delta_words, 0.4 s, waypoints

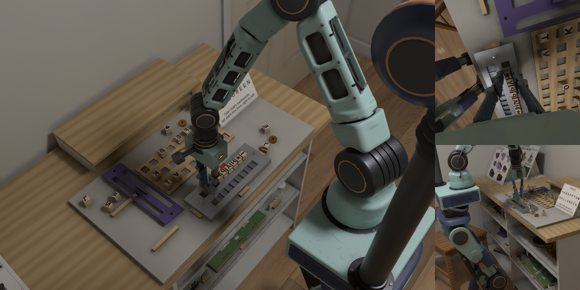R -46 1032 756, 0 100 0, -76 0 65, 24. Base. Camera 1095, -1 76 66, 100 2 0

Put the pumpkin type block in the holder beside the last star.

R left 8 up 25 away 13 cw 1 close 1 B500500500
